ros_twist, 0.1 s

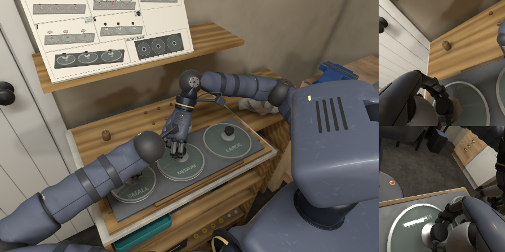R 439 24 86, 0 0 -100, -60 80 0, 26, tips 14 25 124, 24 66 126, 7 66 125, -10 40 64, -21 40 58. L 444 193 85, 0 0 -100, -95 -31 0, 26, tips 15 -25 124, 24 -66 126, 6 -67 125, -10 -40 64, -21 -39 57. Base. Camera 11 306 671, 59 -43 -68, -54 -84 5

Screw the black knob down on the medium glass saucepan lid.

right_twist: {linear: {x: 0.003, y: -0.001, z: -0.004}, angular: {x: 0.00, y: 0.05, z: -1.86}}
right_gripper: {position: 0.011}
right_thumb: {thumb_x: 0.000, thumb_y: 0.000, thumb_z: 0.000}
right_index: {index_x: 0.000, index_y: 0.000, index_z: 0.000}
right_middle: {middle_x: -0.009, middle_y: -0.014, middle_z: 0.001}
right_ring: {ring_x: 0.000, ring_y: 0.005, ring_z: -0.018}
right_little: {little_x: 0.000, little_y: 0.000, little_z: 0.000}
left_twist: {linear: {x: 0.001, y: 0.003, z: -0.007}, angular: {x: -0.02, y: -0.07, z: -1.80}}
left_gripper: {position: 0.011}
left_thumb: {thumb_x: 0.000, thumb_y: 0.000, thumb_z: 0.000}
left_index: {index_x: 0.000, index_y: 0.000, index_z: 0.000}
left_middle: {middle_x: 0.000, middle_y: 0.014, middle_z: -0.008}
left_ring: {ring_x: 0.000, ring_y: 0.000, ring_z: -0.018}
left_little: {little_x: 0.000, little_y: 0.000, little_z: 0.000}
cmd_vel: {linear: {x: 0.000, y: 0.000}, angular: {z: 0.00}}
